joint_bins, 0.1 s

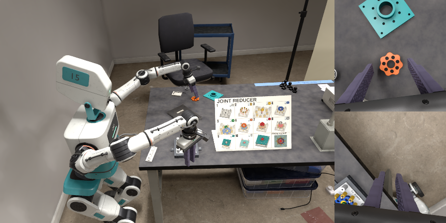R joints 128 21 -122 61 128 -94 74, 555 -195 121, 0 0 -100, -69 -73 0, 25. L joints 113 45 -118 35 107 -80 7, 626 551 53, 28 9 -96, 32 -95 0, 79. Torso joints 210. Base. Camera 522 -1004 990, -6 82 -57, 100 3 -6

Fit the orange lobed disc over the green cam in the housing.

128 128 128 128 128 128 128 49 128 128 128 129 128 128 128 157 128 128 128 128
